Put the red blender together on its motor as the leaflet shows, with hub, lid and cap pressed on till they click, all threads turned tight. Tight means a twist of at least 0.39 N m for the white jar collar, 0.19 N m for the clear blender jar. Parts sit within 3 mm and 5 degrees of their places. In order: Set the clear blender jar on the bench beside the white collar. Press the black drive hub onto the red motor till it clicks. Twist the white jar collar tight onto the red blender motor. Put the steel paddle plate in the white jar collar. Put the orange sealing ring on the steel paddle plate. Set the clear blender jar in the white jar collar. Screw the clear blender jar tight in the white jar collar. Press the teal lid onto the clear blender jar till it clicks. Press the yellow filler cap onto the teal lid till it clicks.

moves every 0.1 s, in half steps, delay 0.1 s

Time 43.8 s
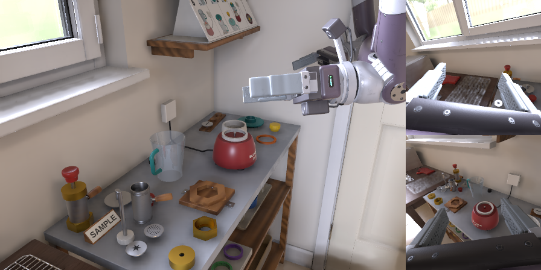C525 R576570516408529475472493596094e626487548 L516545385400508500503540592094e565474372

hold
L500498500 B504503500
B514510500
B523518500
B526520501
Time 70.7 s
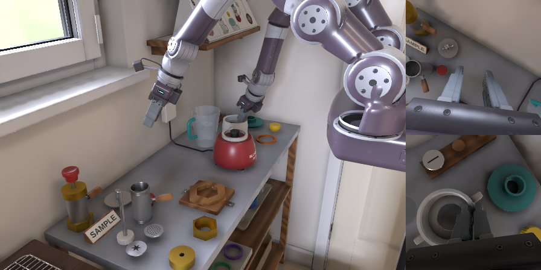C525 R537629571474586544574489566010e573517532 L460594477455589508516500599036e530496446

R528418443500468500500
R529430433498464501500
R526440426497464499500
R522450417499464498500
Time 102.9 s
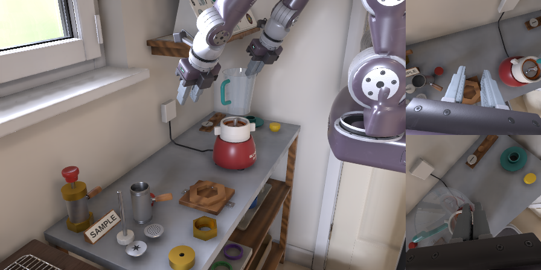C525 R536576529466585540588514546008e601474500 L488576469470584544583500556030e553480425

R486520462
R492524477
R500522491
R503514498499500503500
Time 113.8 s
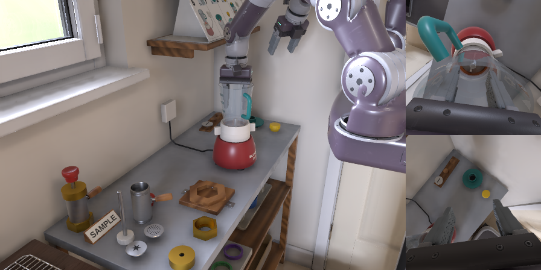C525 R566561554482586548594500534068e624468499 L524598512501600499400501504048e553498465

L501498497499386498500
L502498499501386497500
L502498499502388499500
L501498497500388500500
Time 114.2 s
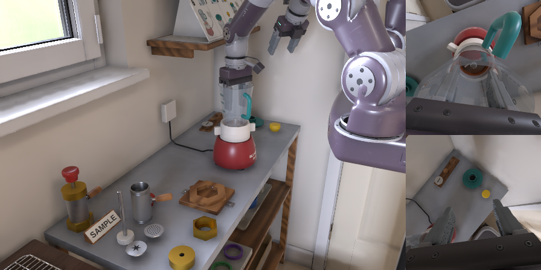C525 R566561554482586548594500534068e624468499 L524598512502600500423501436048e552498465

L501498497500388500500
L501498497500388500500
L501498497500386500500
L502498499502388499500
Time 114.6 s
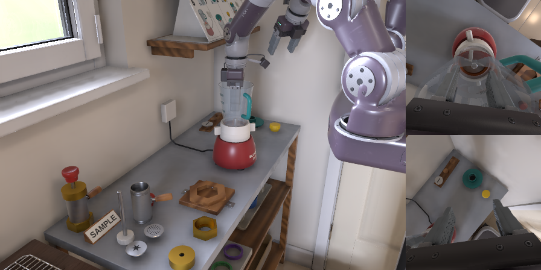C525 R566561554482586548594500534068e624468499 L524598512501600500505500400048e553498465

L502498499502386499500
L501498497500386500500
L501498497500388500500
L503498496502388499500
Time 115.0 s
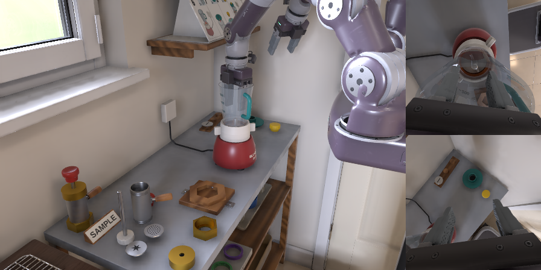C525 R566561554482586548594500534068e624468499 L524598512500600501571501429048e553498465

L503498496502388499500
L501498497500396500500
L502498499500410500500
L502500499500446500500
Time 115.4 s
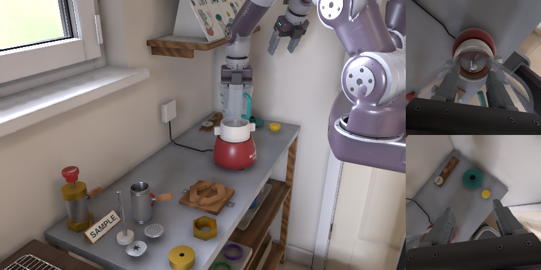C525 R566561554482586548594500534068e624468499 L524598512499600501600501502048e553498465

hold
L501498497
hold
hold
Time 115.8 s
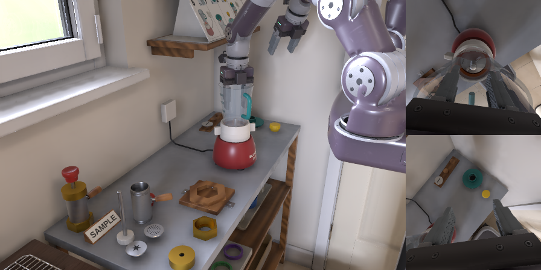C525 R566561554482586548594500534068e624468499 L524598512499600500597501526048e553498465

hold
L501498497500500500514
L501496497
hold
L503498496500508500500
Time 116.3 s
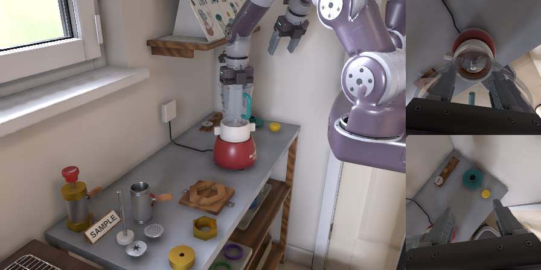C525 R566561554482586548594500534068e624468499 L524598512499600500597501525057e553498465

L503498496500546500500
L503498496500588500500
L501498497500610500500
L501498497500612500500
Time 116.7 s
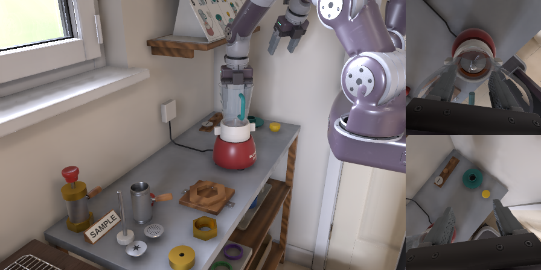C525 R566561554482586548594500534068e624468498 L524598512499600501600501493057e553498465

L501498497500612500500
L501498497500612500500
L499498498501614502500
L499498498501614502500
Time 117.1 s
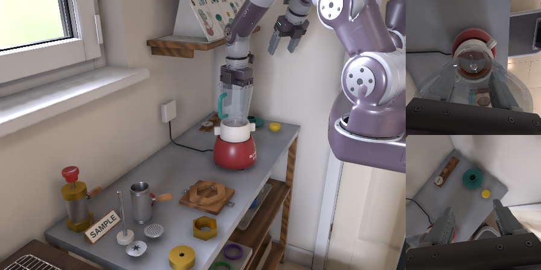C525 R566561554482586548594500534068e624468499 L524598512501600501562500421057e553498465

L499498498501614502500
Re500502500 L499498498501612502500e496496505
L497498499501610502500
L498498501501612502500
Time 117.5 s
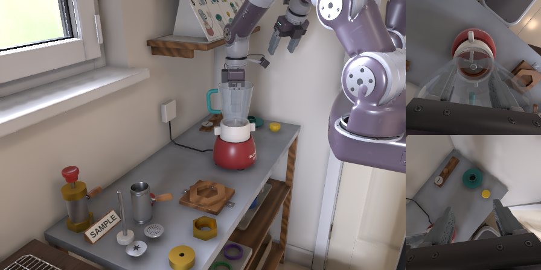C525 R566561554482586548594500534068e624468499 L525598512502600500483500401057e552498465

L498500501501612502500
L498500501503612501500
L498500501503612501500
L499500503503614501500
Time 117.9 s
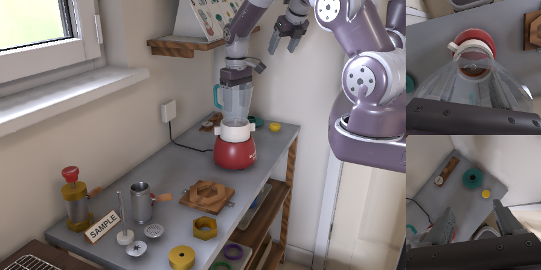C525 R566561554482586548594500534068e624468498 L524598512502600499416501446057e552498466

L499500503503612501500
L501500502503612501500
L501500502503612501500
L502500503503612501500
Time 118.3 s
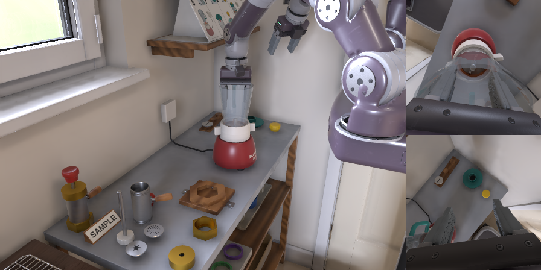C525 R566561554482586548594500534068e624468498 L524598511501600498403501526057e552499466

L502500503503604501500
L504498503503588501500
L503498501503554501500
hold
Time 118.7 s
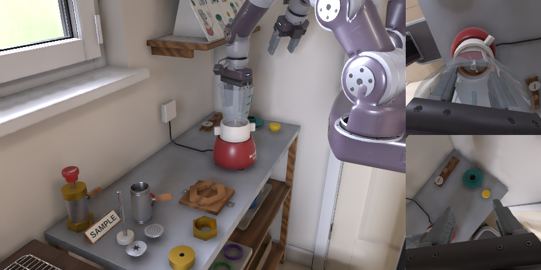C525 R566561554482586548594500534068e624468499 L524598512500600498445501583054e553498466

hold
hold
L502500499500504500490
L502500499500502500490
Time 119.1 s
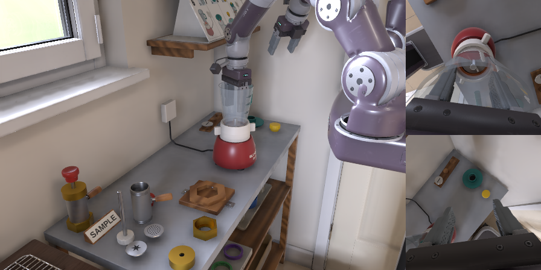C525 R566561554482586548594500534068e624468499 L524598512500600499451501587058e553498466

hold
hold
L501498497500500500500
hold
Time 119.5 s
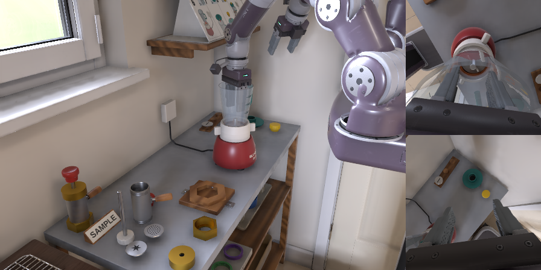C525 R566561554482586548594500534068e624468499 L524598512500600498452501588048e553498466

L501498497500500500497
L501498497501500502497
hold
L502498499500500500500
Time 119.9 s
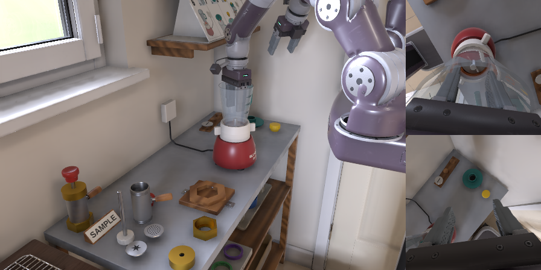C525 R566561554482586548594500534068e624468498 L524598512499600498452501588045e553498466

hold
L501498497
L501496497
R502496503 L501486497
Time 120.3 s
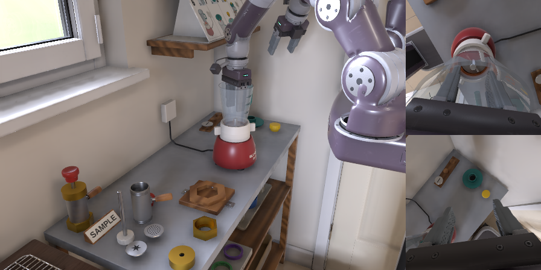C525 R566561554482586548594500534068e624468498 L524598512499600498452501588045e553498466

R501500513 L501474497
R494524538500500504500 L502456499506500503500
R486554561501500506500 L498440501513500507500
R481572570501500506500 L497432504520500512500
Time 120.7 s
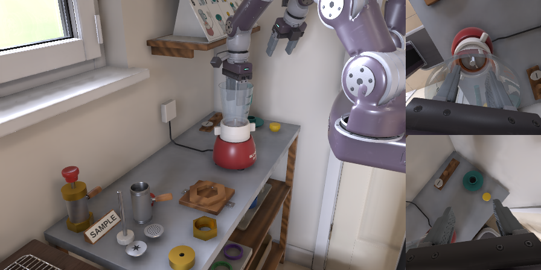C525 R565565560481586548594502534068e621469501 L524592512498600502452497587045e554495464

R480580564501502506500 L496430505525500516500
R481582556501504506500 L498426501525502516500
R480582550 L499422489520504516500
R479586548502504503500 L497422465516508521500
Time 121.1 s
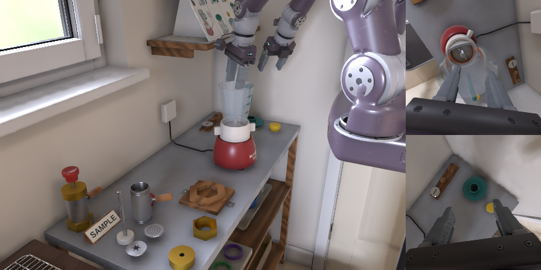C525 R560583574479585548594505533068e607478515 L523577513487597519454477586045e560485453

R477590549501504502500 L494426439511512524540
R476594548503506501500 L490434421505512525540
R475596546502506499500 L485444410497512524529
R476596543502506499500 L476458403490512524500
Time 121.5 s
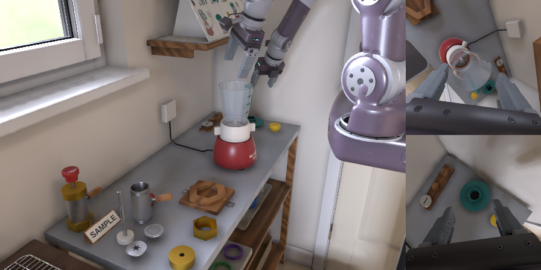C525 R555603585481585549596505529068e597495526 L522562500472592527466464587094e569474436

R477598540503506496500 L471466397485512522500
R481592536502504495500 L465478396478510519500
R484582529502504495500 L461486396473508517500
R490562519 L453496395468506513500
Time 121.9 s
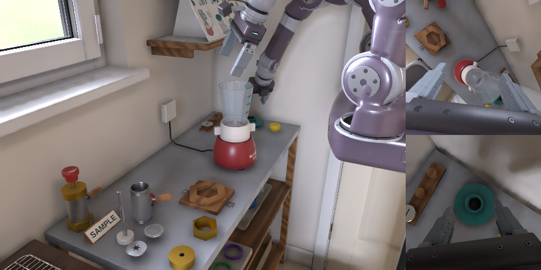C525 R551624593486586549597501526068e588514536 L515556479460590520479470593094e576470422

R494538510502502499500 L450504397465502510500
R497516504 L451508404464498506500
L456508417468496504500
L468504438476494502500
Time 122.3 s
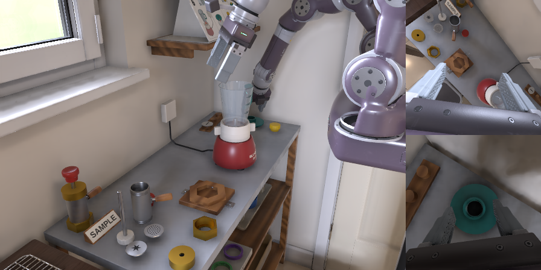C525 R550631595488586549597500524068e585523539 L505556459456590500482491598094e577470419

L483500461487494501500
L494498481493496499500
L500498491
hold
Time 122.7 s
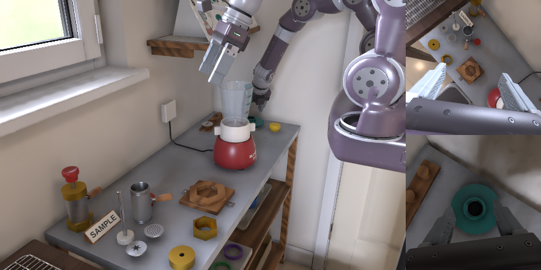C525 R550631595487586550597500524068e585524539 L502557452456589491479499598094e574470420

R502498499 L501500497
hold
hold
R497510511
R495524519
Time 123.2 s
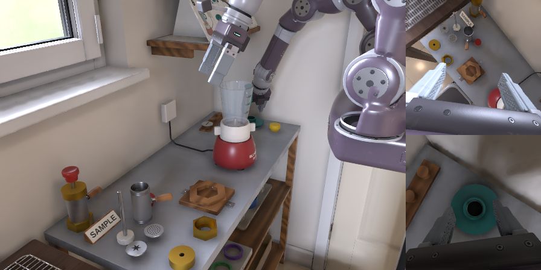C525 R549631596487586550597500524068e584525540 L502557452456589491479500598094e574470420

R495530516
R497530506
R500526500
R501522497
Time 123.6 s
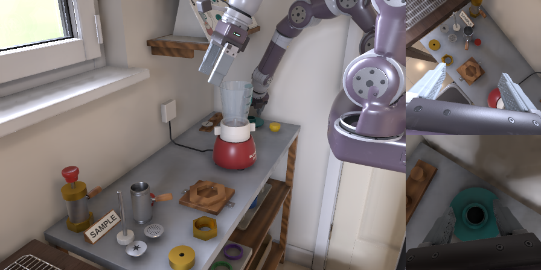C525 R548637599488586550597500524068e583530542 L502557452456589491479500598094e574470420

R501512497
R501504497500500500460
R500500500500500500460
R500500500500500500460
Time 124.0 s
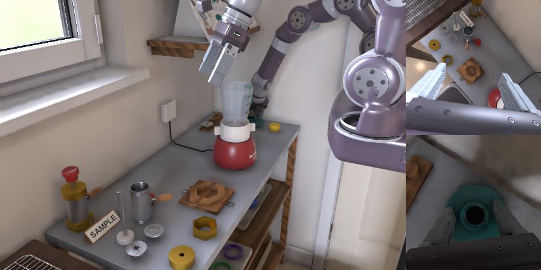C525 R549641599488586550597500524068e583533542 L502557452456589491479500598094e574470420

R502498499500500500460
R501498497500500500490
R501498497500500500490
R501498497500500500490
hold
R502498499
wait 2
R503486496
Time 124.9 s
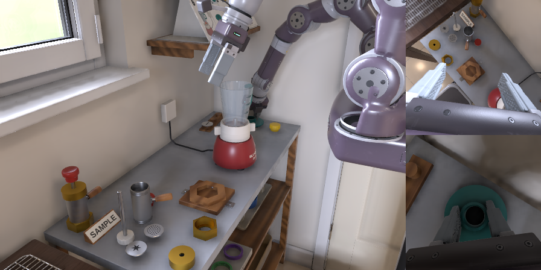C525 R548641599488586549597500524046e583533542 L502557452456589491479500598094e574470420

R503468494
R502434483500498500500
R504408470500496500500
R507398455500492500500
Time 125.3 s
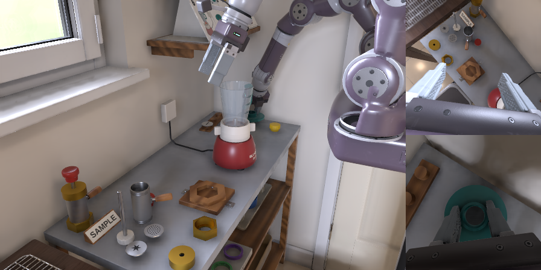C525 R549632597487586550597500525046e584527541 L502557452456589490479500598094e574470420

R508400445500488500500
R507404439499484498500
R506408433499482498500
R505410426499482498500
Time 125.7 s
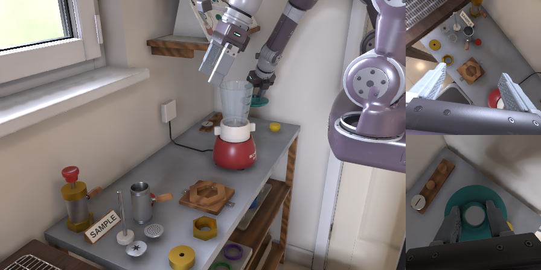C525 R550611585482586548594500534046e590507531 L502557452456589490479500598094e574470420

R503414423499482498500
R500416422497480499500
R498418419498480501500
R495420416500480500500
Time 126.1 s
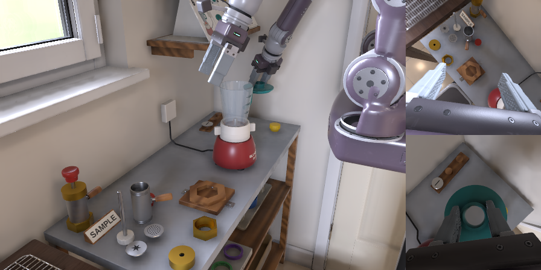C525 R550592569476586545588500547046e597489519 L502557452456589490479500598094e574470420

R492424415499480498500
R486428414497482499500
R483432411497482499500
R475438406499482498500
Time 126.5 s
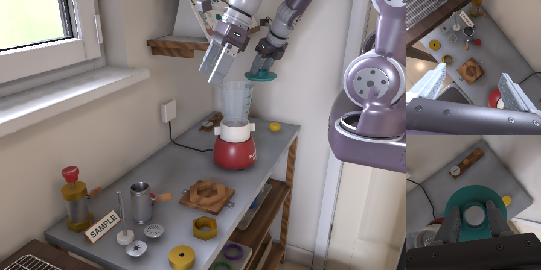C525 R548576551470586542581500559046e606476508 L502557452456589490479500598094e574470420

R471448406500484500500
R466468407498486501500
R469488415497488499500
R478504439
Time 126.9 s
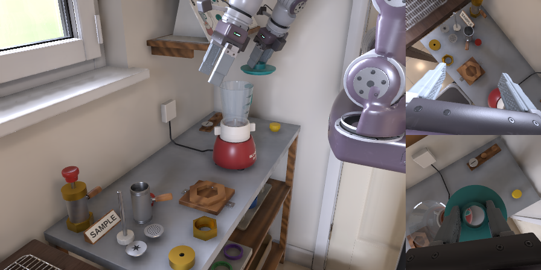C525 R541567531466586539574500567046e612470500 L502557452456589491479500598094e574470420

R489512463
R496510484
R499502494
hold
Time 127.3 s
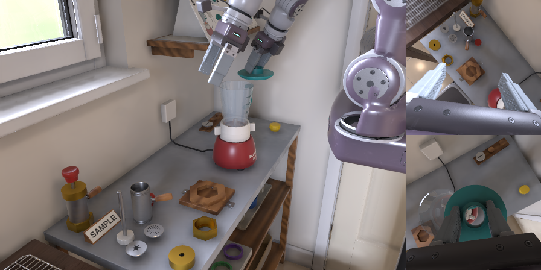C525 R539569524465586537573500568046e609471498 L502557452456589491479500598094e574470420

R502498499
hold
hold
R492498493
R481500486
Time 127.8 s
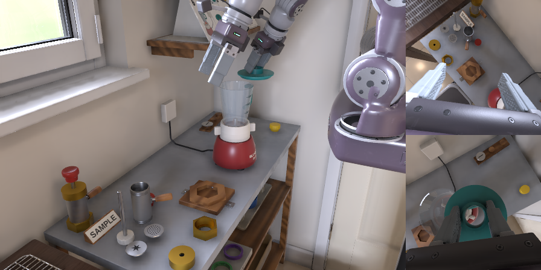C525 R539569524465586537573500568046e609471498 L502557452456589491479500598094e574470420

R468502479
R460502477
R456504474
R457506476
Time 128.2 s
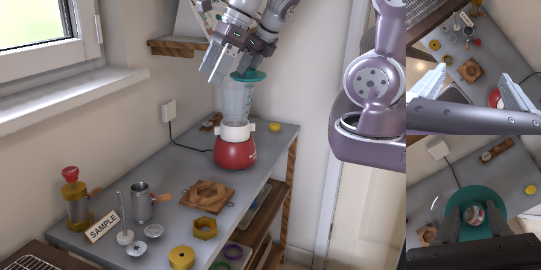C525 R531570520466586537573500568046e603473497 L502557452456589491479500598094e574470420

R462506477
R468508479
R478514485
R492518493
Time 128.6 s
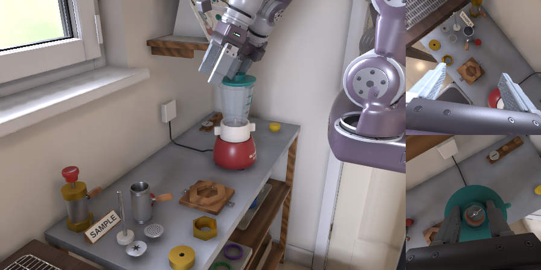C525 R523572515466586537573500568046e596475495 L502557452456589491479500598094e574470420

R499514498
R502506499
hold
hold
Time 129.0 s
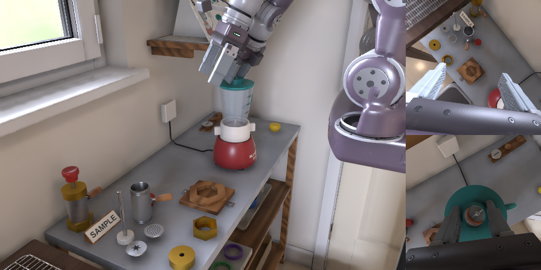C525 R522574514465586537573500568046e593477495 L502557452456589491479500598094e574470420

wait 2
R501506502
R501512502
R501514502
R501520502
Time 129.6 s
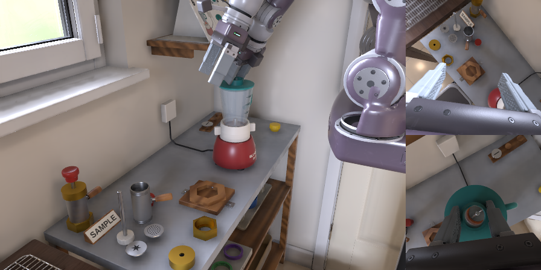C525 R522575514465586537573500568046e592477495 L502557452456589491479500598094e574470420

R501524502
R501526502
R501526502
hold
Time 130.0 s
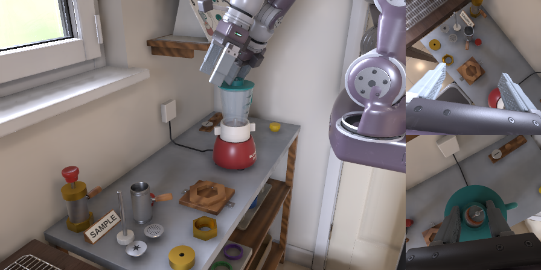C525 R522575514464586538573500568046e592478495 L502557452456589491479500598094e574470421

R501526502499500498500
hold
hold
R501514502
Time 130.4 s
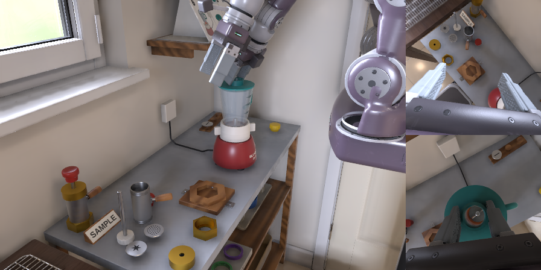C525 R522575514464585538573500569046e592478495 L502557452456589491479500598094e574470421

R501502502
R501496502
R501494502
R501492502
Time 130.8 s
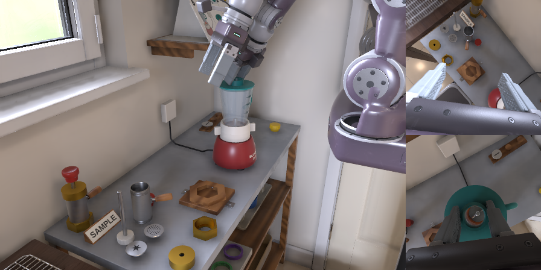C525 R522575514465586537573500569046e593477495 L502557452456589491479500598094e574470420

hold
hold
R503496501500500500512
R503498501
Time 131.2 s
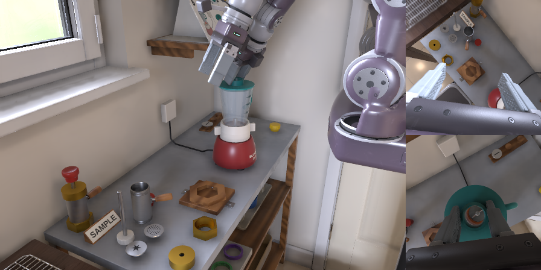C525 R522575514465586537573500569046e593477495 L502557452456589491479500598094e574470420

R504502500
hold
hold
hold
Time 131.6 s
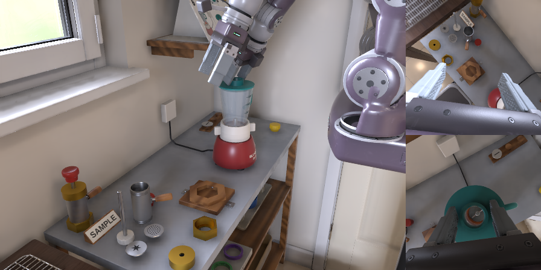C525 R522575514465586537573500569058e593477495 L502557452456589491479500598094e574470420

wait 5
R503498501
hold
hold
hold
R503488501
R503474501
R508458507
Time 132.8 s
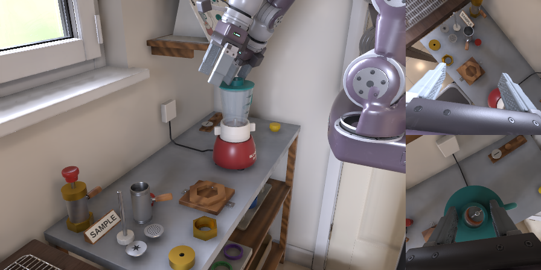C525 R522574515465586537573500569058e594476495 L501557452456589491479500598094e574470420

R516450521498500501500
R533464548
R551488572497502499507
R560514583496510500500
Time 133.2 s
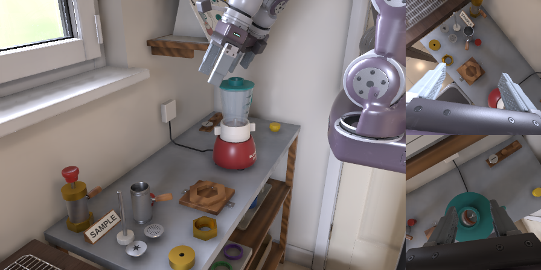C525 R527566522464586536573501569058e603472499 L502557452456589491479500598094e574470420

R561532581496518500500
R562548578497524499500
R559556573499528498500
R556564567499530498500
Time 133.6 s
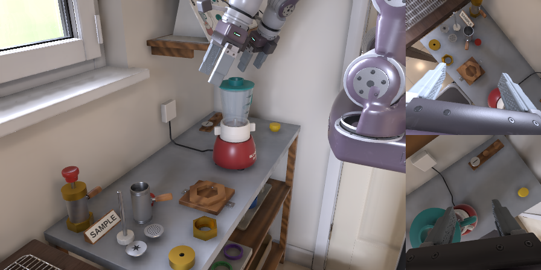C525 R538572537468587537580504560065e604473503 L502557452456589491479500598094e574470420

R554570564499530498500
R553576562499532498500
R551578559500534500500
R549580555502532499500
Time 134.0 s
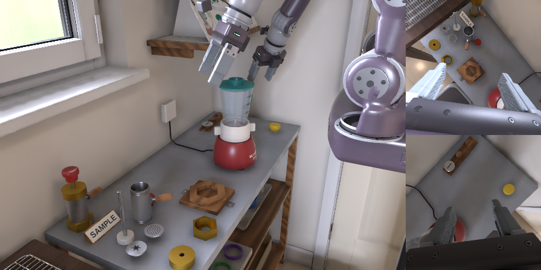C525 R549587552478588541591503541065e599480510 L502557452456589491479500598094e574470420

R549584551502532499500
R547586547501530497500e471564543
R546590545501528497500
R542592543502524499500
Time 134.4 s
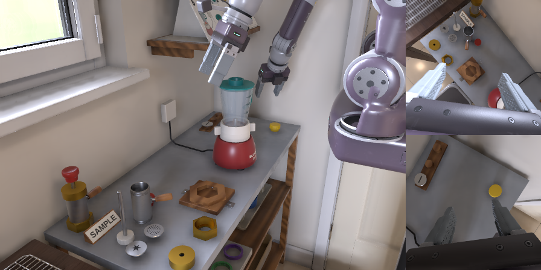C525 R559605563489589545598502520065e594493519 L502557452456589491479500598094e574470420

R541588541502518499500
R539584538502510499500
R533576534503504498500
R525554525
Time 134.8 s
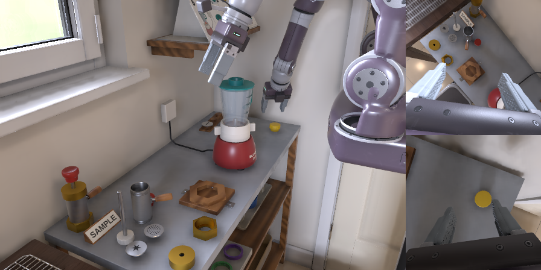C525 R567624573496589546600501506065e591509528 L502557452456589491479500598094e574471420

R518532515
R508514507
hold
hold
